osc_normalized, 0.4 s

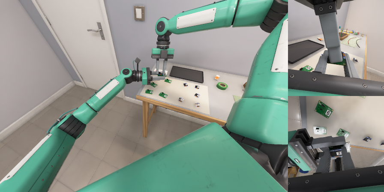R 526 -313 145, -30 15 -94, -37 -93 -3, 26. L 516 -322 121, -37 -93 0, -93 37 0, 34. Camera 128 -34 461, 61 -27 -74, -40 -92 0

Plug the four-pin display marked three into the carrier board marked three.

[0.000, 0.000, 0.000, 0.000, 0.000, 0.000, 0.75, 0.000, -0.002, 0.002, 0.000, 0.000, 0.000, -0.03]
